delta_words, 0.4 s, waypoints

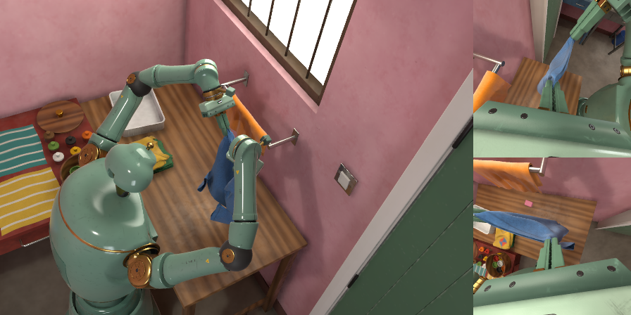R 163 1159 907, 12 90 41, 83 14 -54, 2. L 100 1150 1052, 41 74 -53, -79 0 -61, 3. Base. Camera 1672, 9 77 63, 99 -12 0

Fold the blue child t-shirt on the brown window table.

R left 2 down 3 tipnear 1 ccw 16 tipright 5 close 2 L left 3 up 15 near 1 tipaway 2 tipleft 1 close 2 B500500499
